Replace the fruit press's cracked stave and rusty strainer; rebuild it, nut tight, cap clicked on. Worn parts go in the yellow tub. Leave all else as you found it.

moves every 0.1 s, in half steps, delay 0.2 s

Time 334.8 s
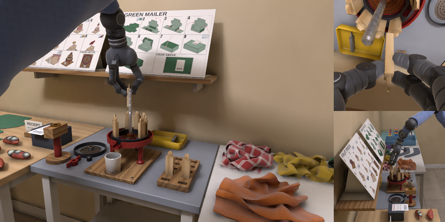C514 R470530460508592538401504512007t500484676i515513678m485513678e516437333

R580508475495464509500e557542443
R571516467496462507500
R559524463498462506500
R553532461499462507500
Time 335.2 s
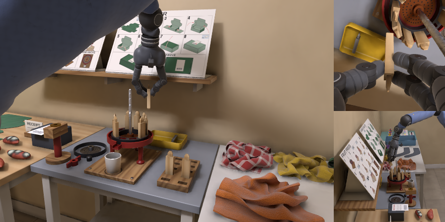C514 R488532455492594534401497485007t500484676i515513678m485513678e527445321

R545538462499462507500
R543542460501462506500e535538461
R542542462502462507500e530536463
R543542463504462508500e529538467
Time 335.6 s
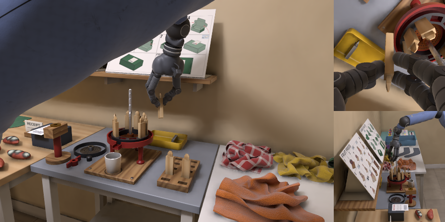C514 R498540447479593530410493458007t500484676i515513678m485513678e536454312

R544544466505462509500e527538473
R545546467506462508500
R548546467508462509500
R549544468508464509500
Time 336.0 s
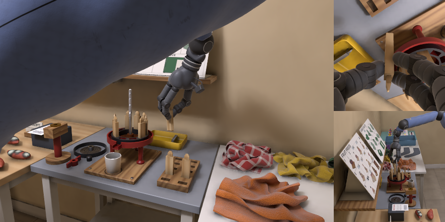C514 R508550440465590525425490434007t500484676i515513678m485513678e541461305

R552546465510464510500
R552546465512464510500e527552489
R549544465512464510500e526552493
R545546467512466510500e523550501
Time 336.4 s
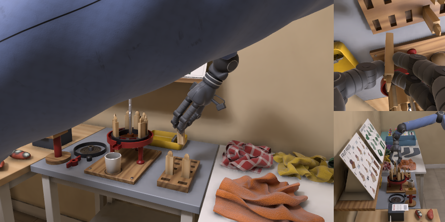C514 R519560433452585521446490416007t500484676i515513678m485513678e546469302

R533540475512470510500e518546510
R520538485512474510500e514540514
R508536494508484506500
R501534496
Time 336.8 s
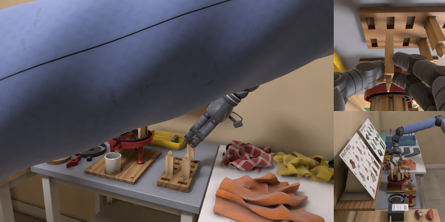C514 R527569428442579516467495406007t500484676i515513678m485513678e550478302

R497520497500498500500
hold
hold
hold
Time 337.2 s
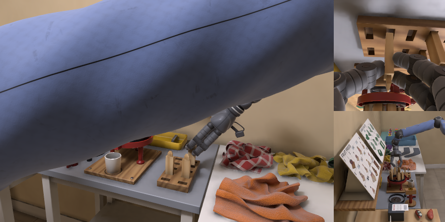C514 R527574427440578515470496405007t500484676i515513678m485513678e551480303

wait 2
R497500497500498497500
R495502496
R494504498
R496506499
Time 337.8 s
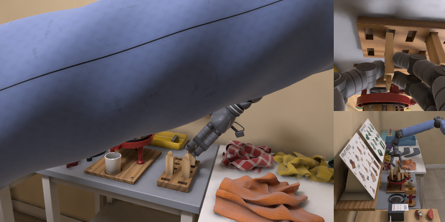C514 R527575427441579515471496404007t500484676i515513678m485513678e550480303

R497508500
R498508499
R498506499
R496506499
